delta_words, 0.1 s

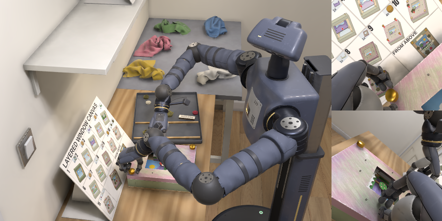R -35 1079 1249, -5 96 -26, -14 -26 -95, 3, tips 15 38 123, 24 56 125, 6 56 126, -10 40 66, -21 39 60. L -152 1076 1103, 0 100 0, 95 0 -31, 31, tips 15 -24 124, 24 -70 125, 6 -70 125, -10 -41 65, -22 -39 59. Base. Camera 1165, -1 59 81, 100 2 0

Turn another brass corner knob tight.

R right 2 down 14 away 3 tipright 1 open 24t501477504i500500500m500500500r500500500l500500500 L left 2 down 1 away 1 ccw 23 close 1t499500500i500500500m500500500r500500500l500500499 B500500500
